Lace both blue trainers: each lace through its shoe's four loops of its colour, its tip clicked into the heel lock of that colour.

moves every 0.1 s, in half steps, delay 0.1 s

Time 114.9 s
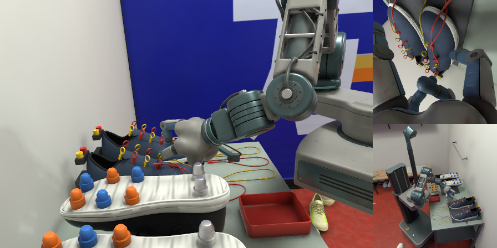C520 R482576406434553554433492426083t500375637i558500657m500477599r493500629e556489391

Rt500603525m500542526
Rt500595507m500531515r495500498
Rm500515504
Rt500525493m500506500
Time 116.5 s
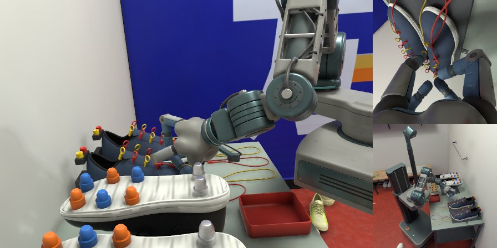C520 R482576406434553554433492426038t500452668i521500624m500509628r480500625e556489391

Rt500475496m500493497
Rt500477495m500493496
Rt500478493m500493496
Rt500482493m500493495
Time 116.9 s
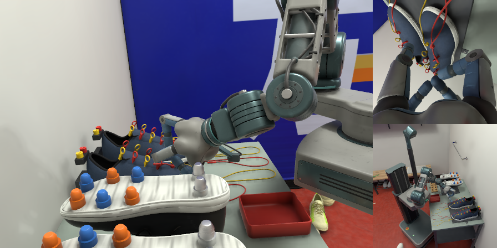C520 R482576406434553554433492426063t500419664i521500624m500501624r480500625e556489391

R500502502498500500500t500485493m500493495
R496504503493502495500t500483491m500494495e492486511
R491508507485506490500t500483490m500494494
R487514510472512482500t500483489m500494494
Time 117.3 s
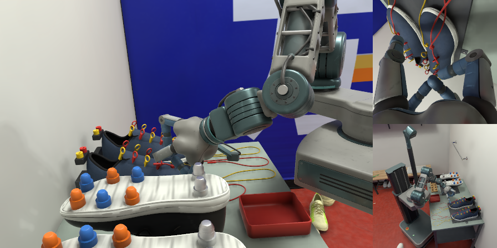C520 R482577406436556552432490427077t500398654i521500624m500493618r480500625e555488392

R482518516463514475500t500485489m500494494
R478518517455514472500t500486488m500494494
R476520517451514473500t500489490m500495494
R476518517451514477500m500495494
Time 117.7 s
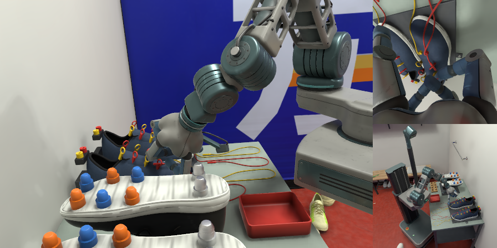C520 R478581409453579540423485438089t500378640i521500624m500486611r480500625e551481404

R476518517452512480500m500495494
R480518514460508485500m500495494
R484518512471506490500m500495494
R491518507484502496500m500495494
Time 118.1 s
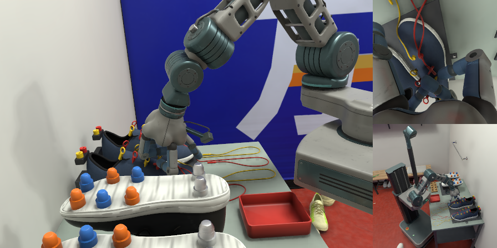C520 R474586411466593516416478451088t500374636i521500624m500481604r480500625e548479418

R494516503m500497495
R496512501498500500500
R498506502
hold
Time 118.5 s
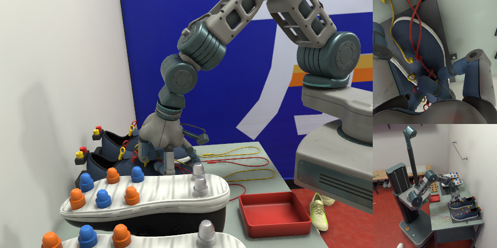C520 R472589412468594512415477452084t500374636i521500624m500477599r480500625e545481421

R500502500
hold
hold
Ri495500502r505500502
hold
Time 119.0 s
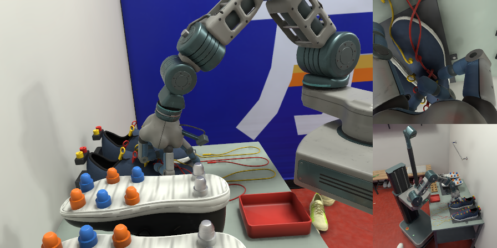C520 R472589412468594512415477452084t500374636i521500624m500477599r480500625e545481421

Ri495500502r505500502
Ri495500502r505500502
Ri495500502r505500502
Ri495500501r505500501
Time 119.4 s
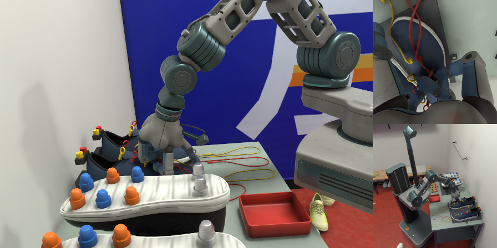C520 R472589412468594512415477452084t500374636i515500627m500477599r485500627e545481421

Ri494500500r505500501
Ri494500499r506500501
Ri494500499r506500499
Ri494500498r507500497
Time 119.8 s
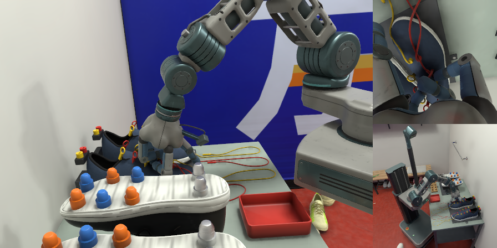C520 R472589412468594512415477452084t500374636i510500628m500477599r490500629e545481421

Ri493500497
Ri493500496
hold
Rr506500496
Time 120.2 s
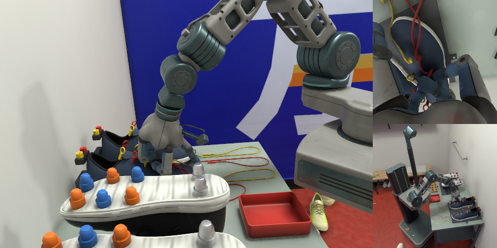C520 R472589412468594512415477452084t500374636i508500630m500477599r492500630e545481421

hold
hold
hold
hold
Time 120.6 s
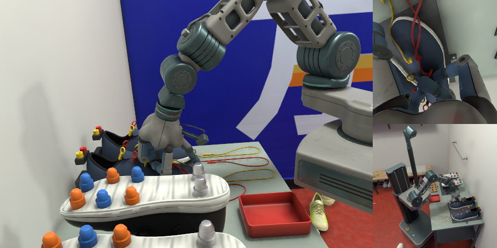C520 R472589412468594512415477452084t500374636i508500630m500477599r492500630e545481421

hold
R504498503
R504492501
R504488501
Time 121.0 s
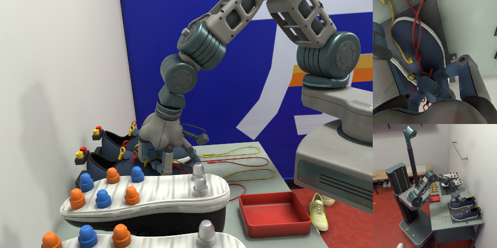C520 R472588412468594512415477452084t500374636i508500630m500477599r492500631e545481421

R504488499
hold
hold
hold
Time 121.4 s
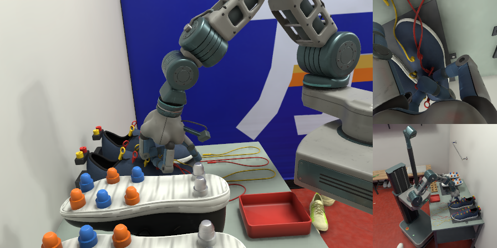C520 R473586412468594512415477452084t500374636i507500630m500477599r492500631e547480421

R500498500
hold
hold
hold
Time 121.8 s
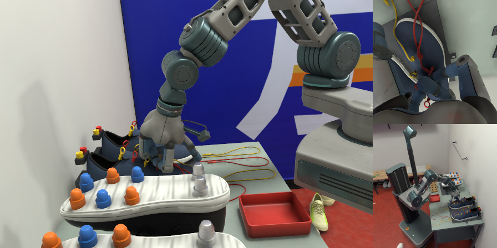C520 R473586412468594512415477452084t500374636i507500630m500477599r492500631e547480421

R496502497
R491502493
R488498486
R486494480
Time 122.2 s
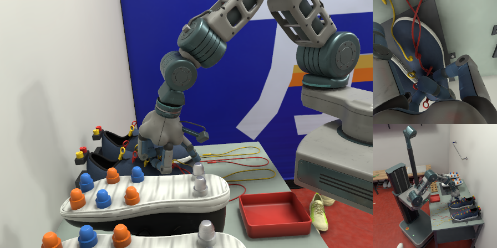C520 R472587411468594513415477453084t500374636i507500630m500477599r492500631e546480421

R483490476
R479490475
R479490477
R479490477
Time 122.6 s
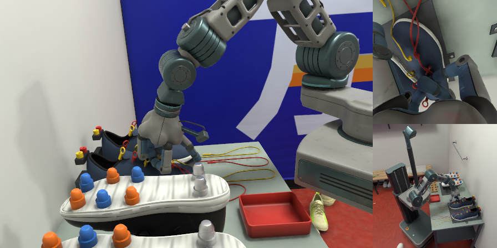C520 R473586410469594513414478454084t500374636i507500630m500477599r492500631e545480420

hold
R477494479
hold
hold
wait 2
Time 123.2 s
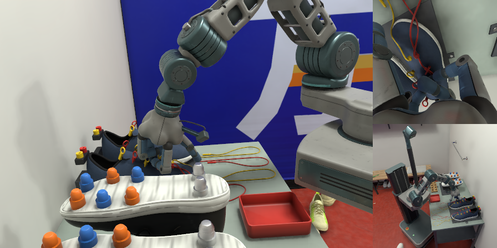C520 R473586410468594513414478454084t500374636i507500630m500477599r492500631e546480420

hold
R477494479
hold
hold
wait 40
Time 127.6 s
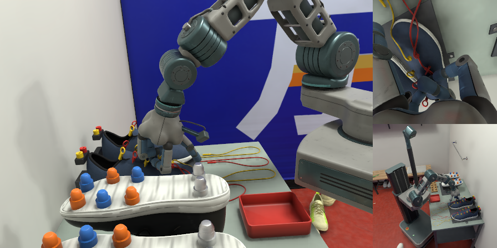C520 R473586410468594513414478454084t500374636i507500630m500477599r492500631e546480420

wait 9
R482494484
R487496488
R495498495500494500500
R500500500502490498500
R504504499510476499500
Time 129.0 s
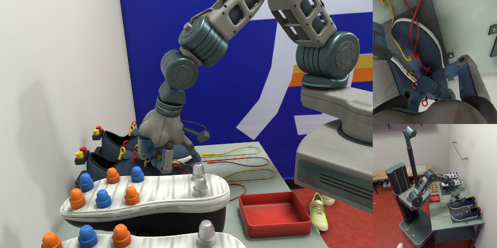C520 R473586410467594512415477452084t500374636i507500630m500477599r492500631e546480420

R507504495518462498500
R504502488520460499500
R500500484518464500500
R497494477514468500500
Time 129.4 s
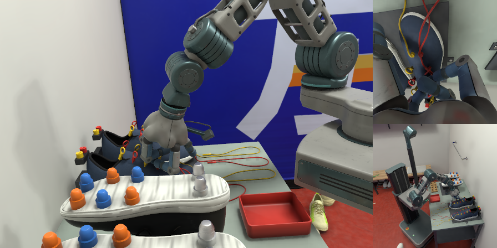C520 R474586409464592515430484431084t500374636i507500630m500477599r492500631e547479419

R499492476512474500500
R501488478508480499500
R502486482506488501500
R501490490504494501500
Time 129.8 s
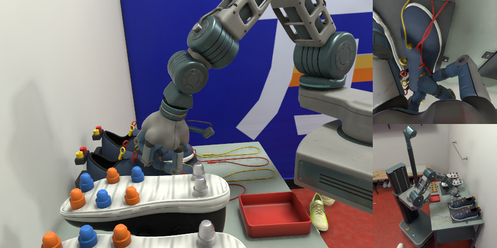C520 R473584404461591515443490418084t500374636i507500630m500477599r492500632e548478416

R501496496
hold
hold
R500500500
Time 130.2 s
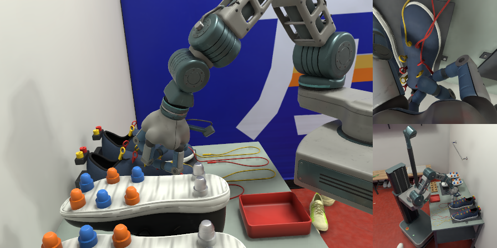C520 R473583404461591516445491417084t500374636i507500630m500477599r492500632e548478416

hold
hold
hold
hold
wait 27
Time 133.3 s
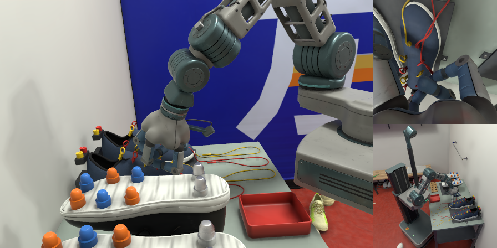C520 R473583404461591516445491417084t500374636i507500630m500477599r492500632e548478416

hold
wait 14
R511488495498498500500
R525472491498494500500
R546448486498490502500
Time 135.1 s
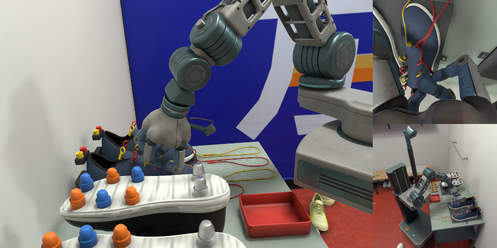C520 R475581403461591515445490417084t500374636i507500630m500477599r492500632e549477416

R563430480496488501500
R574418475494486501500
R576414474494486499500
R578414474494486499500
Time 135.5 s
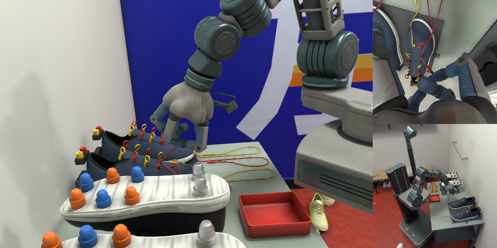C520 R488566398458591508454486412084t500374636i507500630m500477599r492500632e564468422

R578414474494484499500
R578414476494484499500
R574424477494486497500
R566460489497488492500
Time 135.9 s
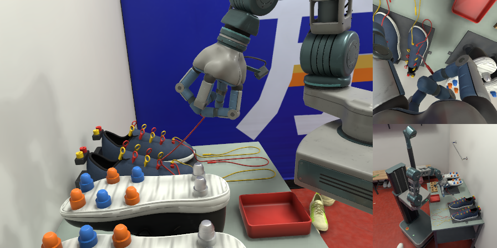C520 R505548393457590499464482409084t500374636i507500630m500477599r492500632e582462433

R556502505502492486500
R541554524505498478500
R532592536508504473500
R527612544508506471500
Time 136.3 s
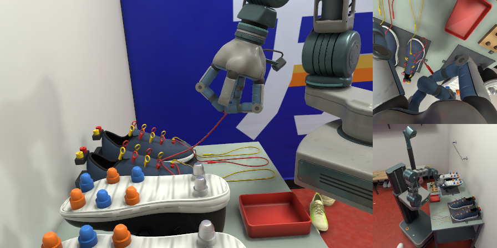C520 R516552395468595499466488407084t500374636i507500630m500477599r492500632e588461438

R528616548508506471500
R528616548508508471500
R528616546508508471500
R525612542508508473500
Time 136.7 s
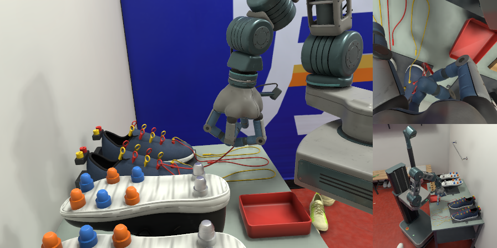C520 R522577406489599507459502409084t500374636i507500630m500477599r492500632e577463430

R521604537505508476500
R513590522502506484500
R505576507501504492500
R499562496501502496500
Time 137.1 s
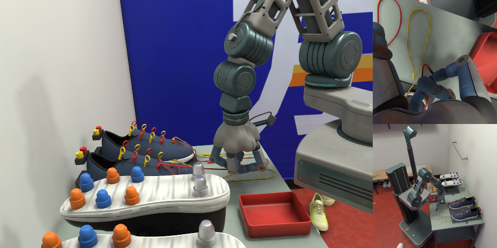C520 R526599412505599510456511411084t500374636i507500630m500477599r492500632e559472423

R495552491
R495538491
R497524494
R500510498
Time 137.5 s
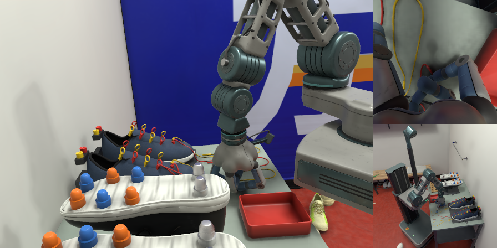C520 R526609411506599510456512411084t500374636i507500630m500477599r492500632e550479418

hold
R500500500
hold
hold
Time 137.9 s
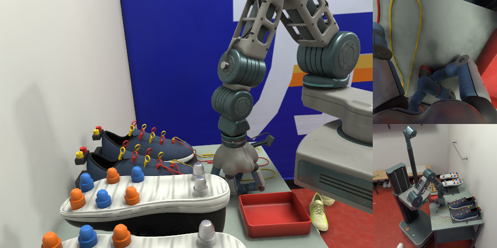C520 R526610410506599510456512411084t500374636i507500629m500477599r492500632e549480417

Ri494500501
Ri510500508
hold
Ri511500508
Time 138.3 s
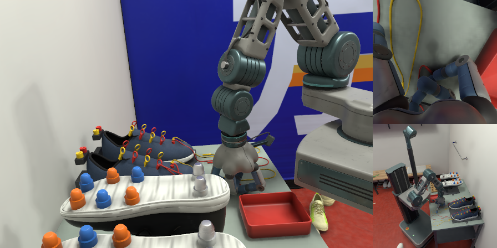C520 R526610410506599510455512411084t500374636i509500633m500477599r494500630e549480417

Ri511500507
Ri511500507
Ri511500507
Ri511500507
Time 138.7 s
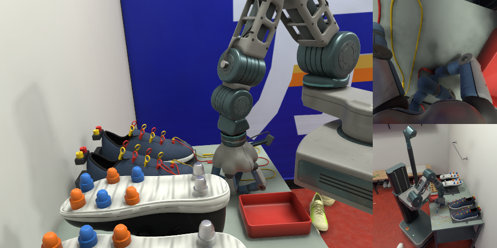C520 R525609410506599510455512411084t500374636i514500635m500477599r498500627e549479418

Ri511500507
hold
Ri511500507
hold
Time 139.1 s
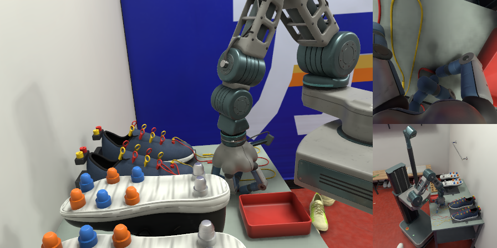C520 R525609410506599510455512411084t500374636i516500635m500477599r498500626e549479418

Ri511500506
R502500500
R502490500502502500500i511500506
R497476506502510500500i511500506
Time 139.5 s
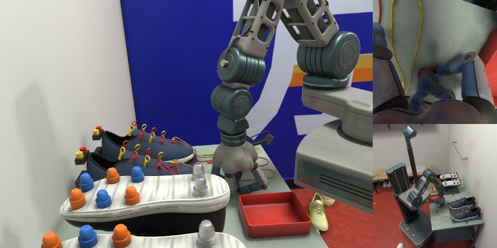C520 R526609410506599510455512411084t500374636i521500637m500477599r498500626e549479418

R490462515500522500500i512500505
R477450525500542500500i512500505e525480538
R469446534500560500500i510500504
R465458540500568500500i507500504
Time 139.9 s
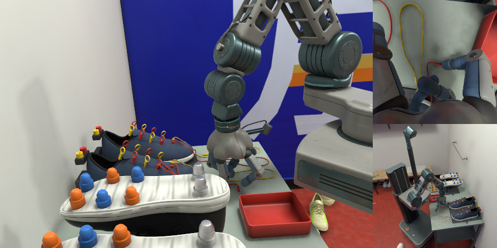C520 R522600414508599509436512424084t500374636i535500644m500477599r498500626e553475423

R460476543500572500500i505500503
R460500543500572498500i504500503
R464516542500566498500i504500503
R472518531500548500500i504500503
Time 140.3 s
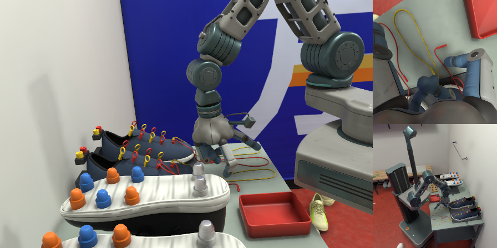C520 R514596423512599504407513466084t500374636i542500648m500477599r498500626e552475430

R481512520502532502500i504500503
R493506509502516502500i504500503
R497502504500504500500i505500503
Ri505500502
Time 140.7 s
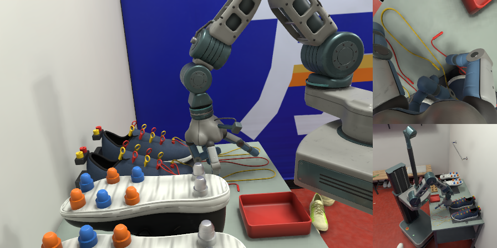C520 R511599426512599502402512487084t500374636i547500651m500477599r498500626e548478433

Ri505500502
Rt500517514i487500492m500510510r488500500
Rt500558531i471500472m500534523r485500499
Rt500599527m500539525
